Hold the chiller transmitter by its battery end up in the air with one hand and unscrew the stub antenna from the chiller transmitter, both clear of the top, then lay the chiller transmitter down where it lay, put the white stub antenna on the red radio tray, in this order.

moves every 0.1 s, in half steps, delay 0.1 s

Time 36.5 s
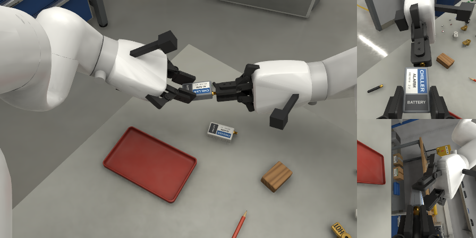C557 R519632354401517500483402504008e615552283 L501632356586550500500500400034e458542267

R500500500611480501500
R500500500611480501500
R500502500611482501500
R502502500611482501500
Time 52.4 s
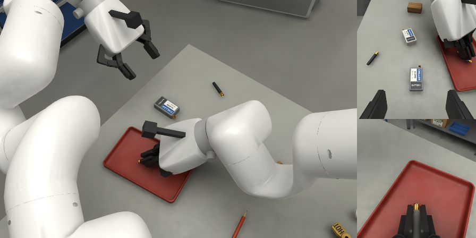C557 R479671336424564503504500600008e582572278 L476647384560565453438500422075e454605314

L500500500
hold
hold
hold
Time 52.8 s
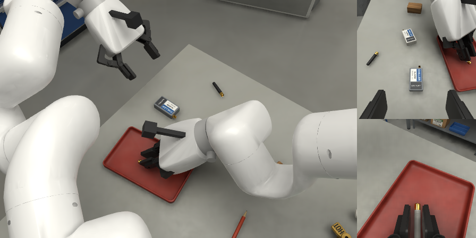C557 R479671336424564503504500600019e582572278 L476647384560565452438500422075e454605313

hold
hold
hold
hold
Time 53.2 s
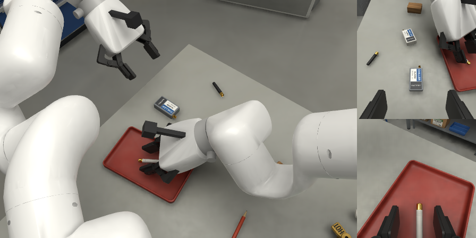C557 R479671336424564503504500600045e582572278 L476647384560565453438500422075e454605313

R500496500
R500484500
R504464499
R514438499
R529422500
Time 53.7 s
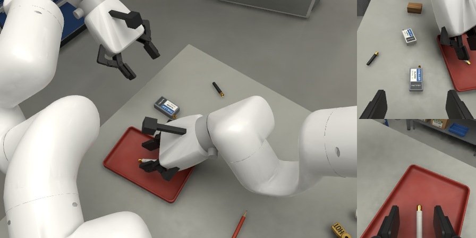C557 R481664335423564503504500600045e585567276 L476647384560565453438500422075e454605313

R539414502
R549420500
R549428498
R543442499
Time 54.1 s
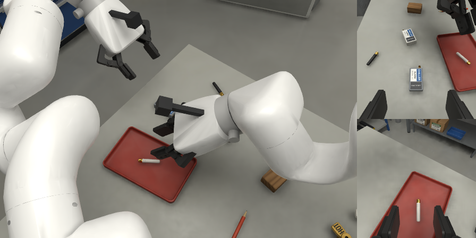C557 R489648335423564504505500600045e592558272 L476647384560565453438500422075e454605313

R533462499
R518476500
R508492498
R502496500
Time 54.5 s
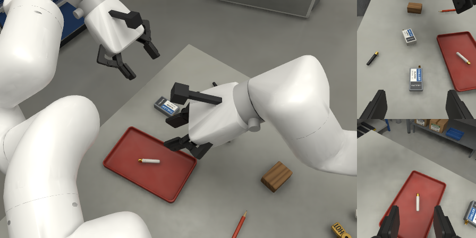C557 R495641335423564504504500600045e599551268 L476647384560565453438500422075e454605313

hold
hold
hold
hold
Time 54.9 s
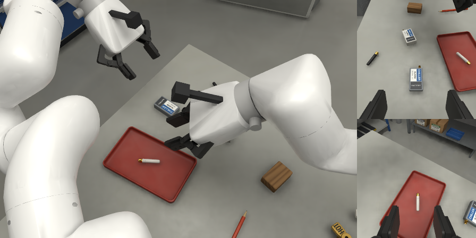C557 R495641335424564503504500600045e600551268 L476647384560565453438500422075e454605313

hold
hold
hold
hold
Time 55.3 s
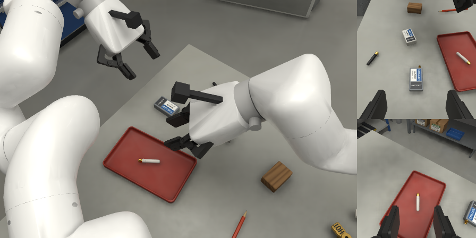C557 R495641335423564503504500600045e600551268 L476647384560565453438500422075e454605313

hold
hold
hold
hold
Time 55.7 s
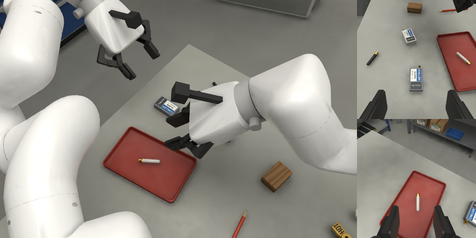C557 R495641335423564503504500600045e600551268 L476647384560565453438500422075e454605313

done
